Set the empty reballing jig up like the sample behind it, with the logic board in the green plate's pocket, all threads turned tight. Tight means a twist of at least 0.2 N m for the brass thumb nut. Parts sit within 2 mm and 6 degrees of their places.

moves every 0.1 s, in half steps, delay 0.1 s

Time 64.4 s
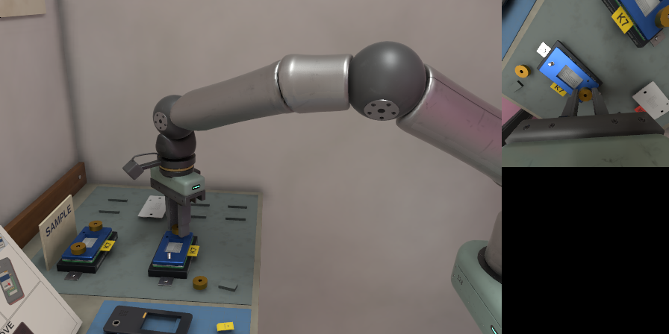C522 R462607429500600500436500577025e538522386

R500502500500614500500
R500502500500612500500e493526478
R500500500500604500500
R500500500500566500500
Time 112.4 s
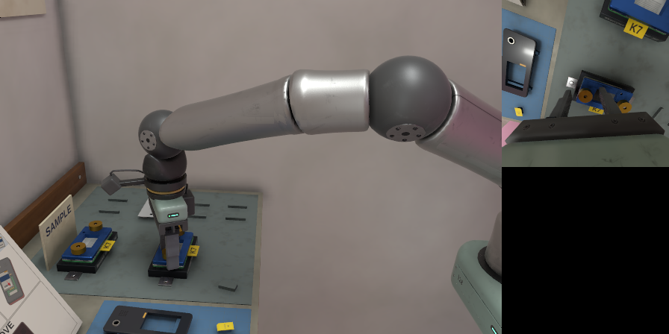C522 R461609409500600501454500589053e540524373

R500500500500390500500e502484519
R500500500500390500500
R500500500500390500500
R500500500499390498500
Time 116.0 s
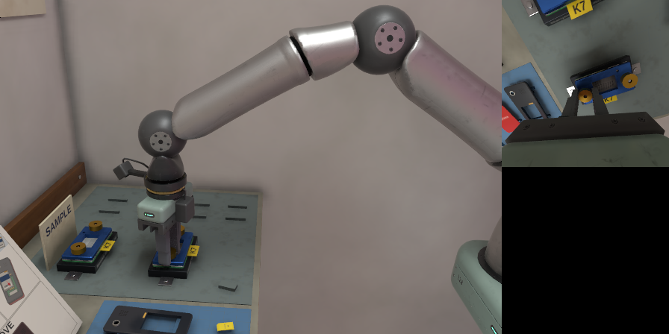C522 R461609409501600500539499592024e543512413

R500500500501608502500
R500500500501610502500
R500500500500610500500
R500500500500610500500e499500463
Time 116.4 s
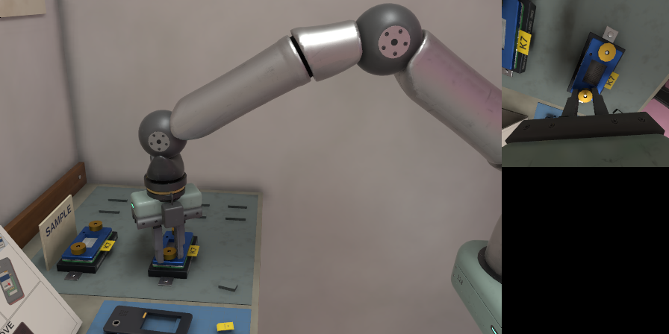C522 R461609409500600500594500534024e543511408

R500500500500610500500
R501500502501610502500
R501500502502610499500
R501500502502610499500
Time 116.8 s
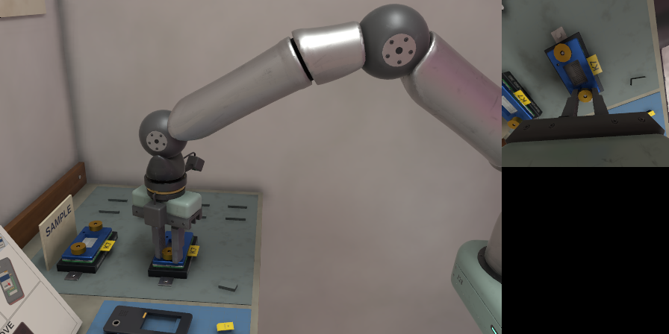C522 R461609409500600500588500452025e543511401

R501500502500610500500
R503500500500612500500
R503500500500610500500
R503500500500610500500e499510463
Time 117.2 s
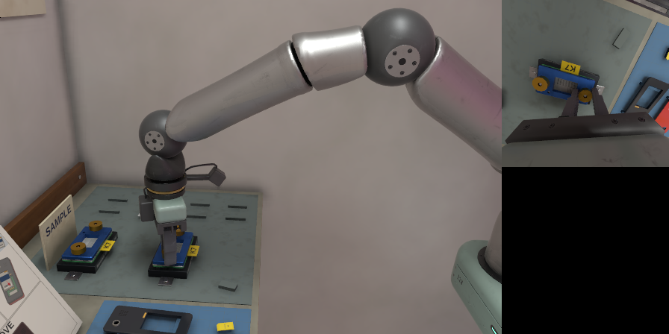C522 R461609409500600500522500402025e542512394

R503500500502610499500
R503500500502610499500
R502500499500610500500
R502500499500612500500
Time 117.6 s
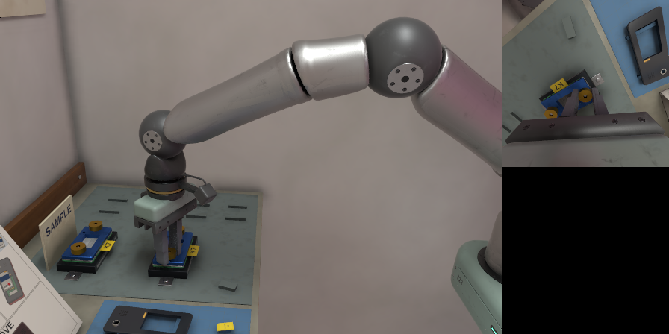C522 R461609409500600500442500419024e542514387

R502500499500610500500
R502500499500610500500
R502502499500610500500
R502502499500610500500e497522467
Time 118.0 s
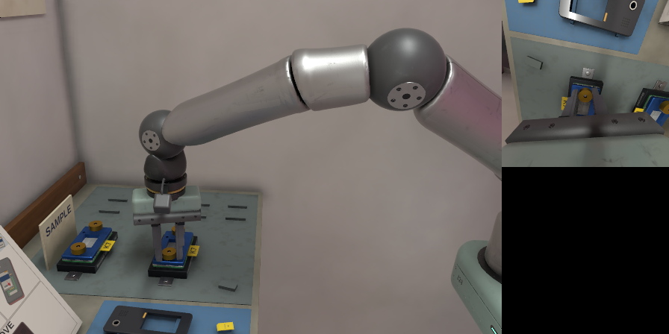C522 R461609409500600500401500490024e541517382

R502502499500610500500
R502502499503610500500
R502502499503610500500
R499502498500610500500
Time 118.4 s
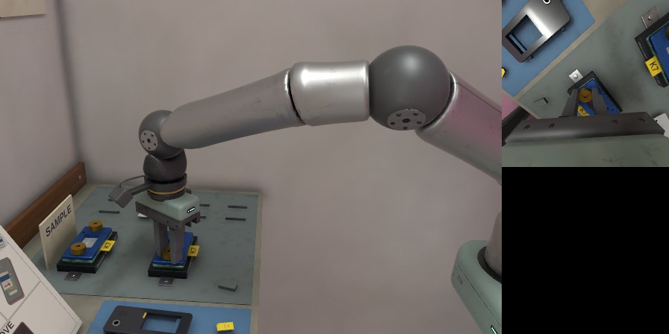C522 R461609409500600501426500567025e541522376

R499502498500612500500
R499502498501610502500
R499502498501610502500e497524477
R500502500500588500500
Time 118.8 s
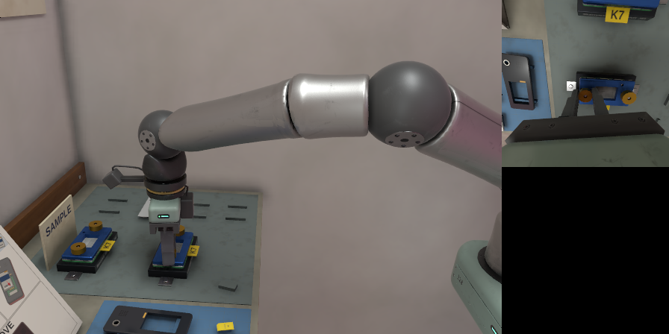C522 R461609409500600501501499600025e540526372

R500502500500542500500
hold
hold
R500502500500502500515
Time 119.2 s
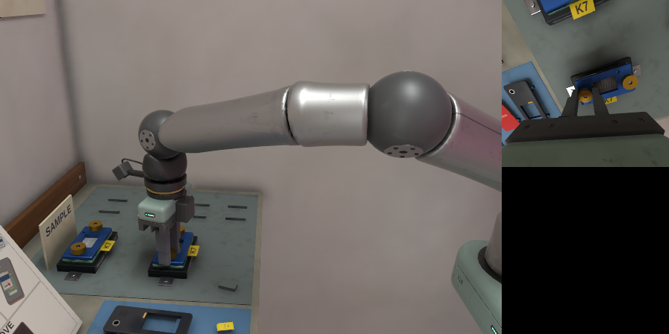C522 R461609409500600500529500596025e540528369

hold
hold
hold
R501498502
R504480502
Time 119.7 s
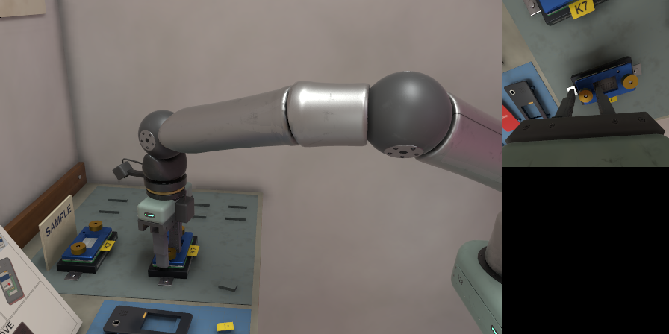C522 R461609409500600500530500595040e540528369

R507460502501498504500
R509458505502498519500
R509466505503500536540
R514472504504500547540
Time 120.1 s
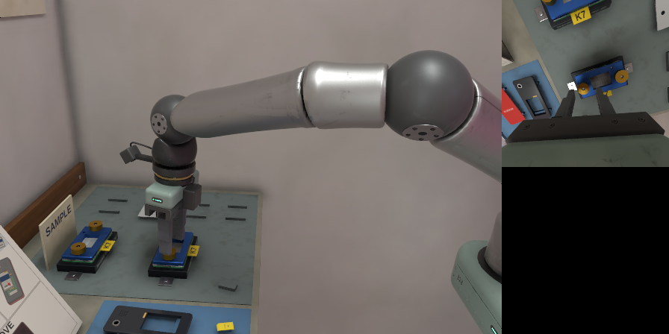C522 R463602410490600501529502596040e544522368

R515472506505500552540e572426471
R516470508505500552531
R515470509505500552500
R515474509505500545500
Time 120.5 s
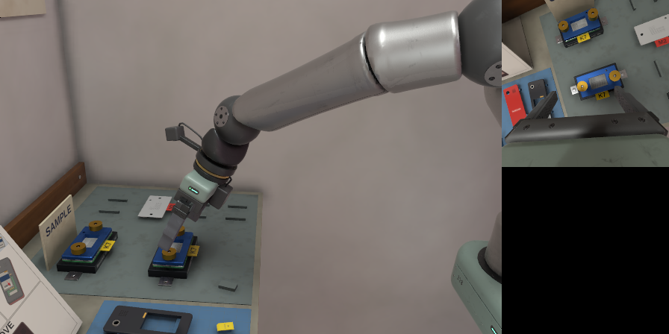C522 R466595411453588504527510596110e559505362

R515480509505500535500e540448535
R512482506504500530500e527476505
R511484504504500528500e516500472
R509484505503502526500
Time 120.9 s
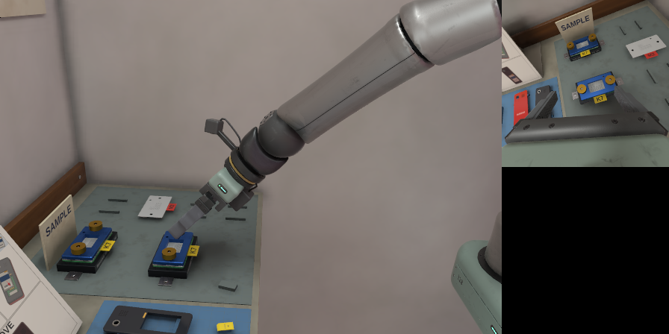C522 R469591413431572507524514596110e568493368

R502488503502500519500
hold
R498498501
hold
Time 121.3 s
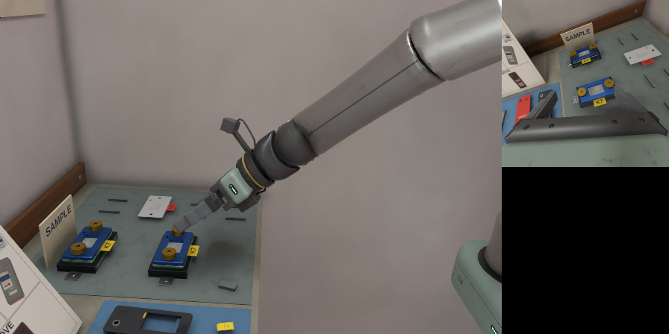C522 R470589413424564507522515596110e569496362

R500500500
hold
hold
hold
